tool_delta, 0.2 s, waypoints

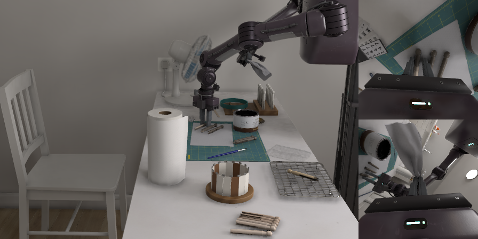R 315 414 2177, -6 12 -99, 51 -85 -13, 3. L 119 670 2036, 0 100 0, 78 0 -63, 22. Base. Camera 687, 0 31 95, 100 0 0

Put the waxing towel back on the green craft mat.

R500500500500500500497 L500500500500500500478 B500500500
